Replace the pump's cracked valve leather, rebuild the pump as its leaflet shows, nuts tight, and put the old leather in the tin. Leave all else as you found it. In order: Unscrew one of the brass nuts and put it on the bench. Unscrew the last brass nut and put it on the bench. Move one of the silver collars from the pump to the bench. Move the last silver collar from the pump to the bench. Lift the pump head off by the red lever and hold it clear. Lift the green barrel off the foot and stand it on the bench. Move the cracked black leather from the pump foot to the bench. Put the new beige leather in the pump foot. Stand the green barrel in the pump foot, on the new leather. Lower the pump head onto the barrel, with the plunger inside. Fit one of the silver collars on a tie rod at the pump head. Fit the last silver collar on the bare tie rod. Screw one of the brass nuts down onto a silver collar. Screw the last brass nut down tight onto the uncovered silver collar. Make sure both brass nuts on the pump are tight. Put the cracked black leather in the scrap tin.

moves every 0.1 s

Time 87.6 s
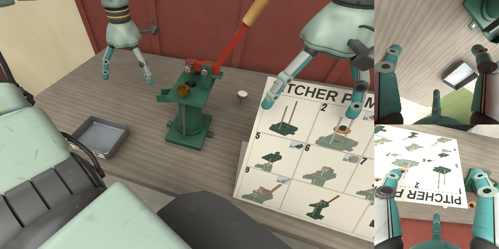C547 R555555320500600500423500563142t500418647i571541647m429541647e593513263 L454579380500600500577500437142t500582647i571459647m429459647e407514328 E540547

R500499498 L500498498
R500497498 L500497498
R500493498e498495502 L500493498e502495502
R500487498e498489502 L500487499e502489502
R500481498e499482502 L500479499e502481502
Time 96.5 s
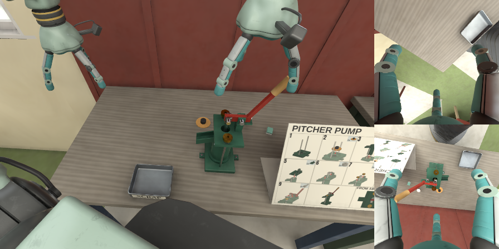C548 R531555331500600500410500543142t500418647i571541647m429541647e582512285 L419579365500600500590500457142t500582647i571459647m429459647e386514303 E526548

R507498496500497503500t500507500i495497500m506497500 L510502495500492500500t500493500i494503500m506503500
R517497495501493506500t500512500i490494500m510494500 L522506492500482500500t500488500i489506500m511506500
R532498492501490509500t500511500i490494500m510494500 L538510488500471500500t500489500i490506500m510506500
R542498491502488511500t500509499i491495499m509495499 L548512486500465500500t500491500i491506500m509506500
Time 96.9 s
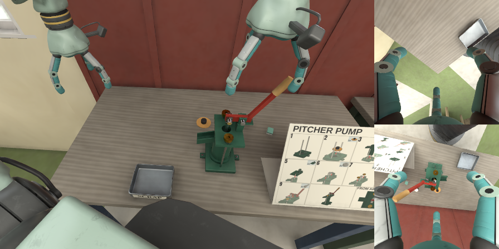C548 R535554330496600500408497539130t500427647i563537647m437536647e589514283 L424580364500600500595500468130t500573647i563463647m437463647e388514305 E526548

R543499490502488512500t500506500i491495500m509495500 L553514485500461500500t500494500i491506500m509506500
R538500491502487513500t500505500i490494500m510495500 L554515484500459500500t500495500i490506500m510506500
R531501492502487514500t500505500i490494500m510494500 L553516484500458500500t500495500i490505500m510505500
R527502494503487515500t500507500i490494500m510494500 L552516484501458499500t500493500i490505500m510505500e526498525
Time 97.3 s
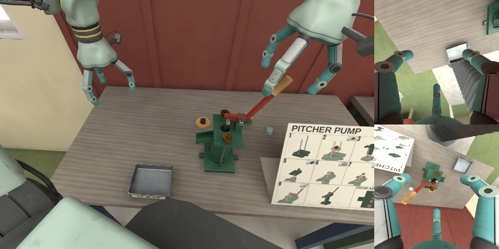C548 R548555328480598500405480523105t500436647i551529647m449529647e603520276 L443586359499600499598501519104t500564647i551471647m449471647e393512311 E526548

R526503494504488516500t500508500i490494500m510494500 L552516484501458499500t500492500i490505500m510505500e529498526
R526505495504488517500t500508500i490494500m510494500 L553515484501458499500t500492500i490506500m510506500e532498526
R525506495505489518500t500508500i490494500m510494500 L553515484500458499500t500492500i490506500m510506500
R524507495505489520500t500508500i490494500m510494500 L554515484500457499500t500492500i490506500m510506500
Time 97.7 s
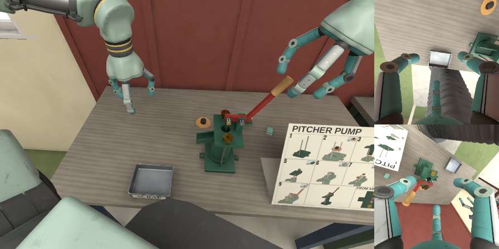C548 R556556327461592500408461508080t500446647i539522647m461522647e614529271 L461592355499600500578500563081t500554647i539477647m461477647e404510320 E526548

R522507496506490521500t500509500i489494500m511494500 L554515484500457499500t500491500i489506500m511506500
R520508496506491522500t500511500i491495500m509495500 L553515484500458499500t500490500i489506500m511506500
R518509497506492522500t500512500i495497500m505497500 L553515484500458499500t500488500i494504500m506504500
R517510497507494523500t500512500i497498500m503498500 L552515485500458499500t500488500i495503500m505503500
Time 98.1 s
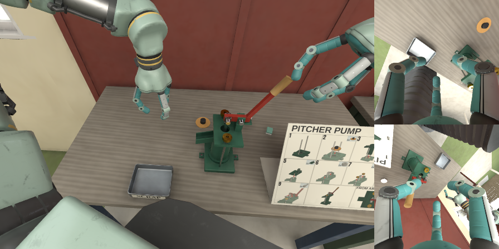C548 R562559326439579501421439495056t500458647i529516647m472516647e621541265 L479598350500600500538500592055t500542647i528484647m472484647e419509328 E526548

R516511497507496523500t500502499i498499499m502499499 L553515485500458500500t500487500i497502500m503502500e553504521
R515511497508498524500t500512496i482490493m517490493 L553515485500458500500t500495499i493504498m508504498e553508520
R514512498508499524500t500504500i499500500m501500500 L552515485500459500500t500480492i474515486m526515486e550513519
R513512498508501524500t500503501 L548514486501461499500t500495499i495503499m505503499e540526521
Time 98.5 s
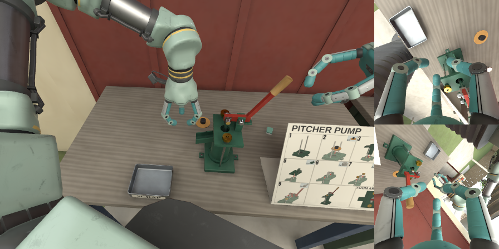C548 R567562326420559504441421486034t500469645i519511644m481511644e626555260 L497603346499600500490500600031t500529645i518489644m482489644e436510334 E526548

R510513499507503524500t500500502 L538511488501469499500t500483495i484509492m516509492e526534520
R509514499507505523500m496502501 L526508491500477499500t500506504i514492507m486492507e515537518
R506514499507507523500t500501500 L514504495500486499500i512493505e508526511
R506514499507509522500i501500500 L506502497e504515506
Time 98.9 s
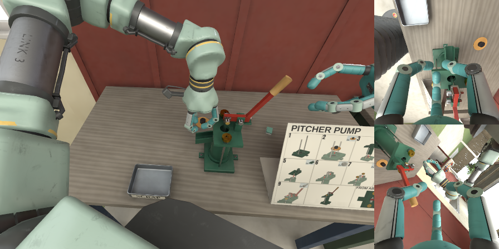C548 R570567326407534512464409481045t500469647i526516647m474515647e628571253 L508607342500600500460500592027t500524646i518490645m483490645e443520340 E526548

R505514498506511522500 Lt500504501e503507503
R505514499505513520500 Lm497499500
R504514499504514519500
R503514500503515518500
